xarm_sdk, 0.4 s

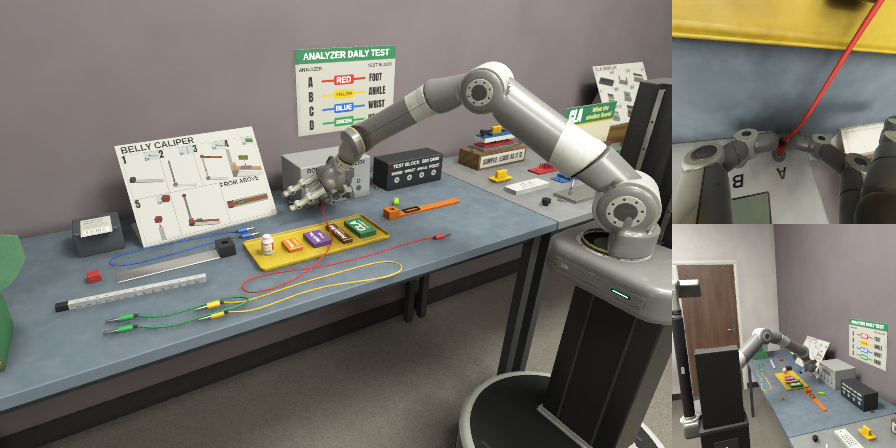R 424 -741 35, 22 -48 -85, 98 7 21, 13, tips 0 -19 158, 30 125 157, 0 17 160, -30 123 158. Base. Camera 1026 458 604, -44 -79 -43, -87 49 -1
arm.set_servo_cartesian([424.0, -740.6, 35.3, 166.2, 29.1, 87.4])
arm.set_gripper_position(74)
arm.move_thumb(0.0, -19.3, 157.9)
arm.move_index(30.3, 125.1, 156.6)
arm.move_middle(0.0, 17.3, 160.2)
arm.move_ring(-30.3, 123.3, 158.3)
base.move(0.0, 0.0, 0.0)

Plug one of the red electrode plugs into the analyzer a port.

arm.set_servo_cartesian([423.8, -742.0, 35.1, 166.2, 29.1, 87.4])
arm.set_gripper_position(21)
arm.move_thumb(0.0, -17.9, 157.9)
arm.move_index(30.3, 125.0, 156.7)
arm.move_middle(0.0, 9.0, 160.2)
arm.move_ring(-30.3, 125.2, 157.3)
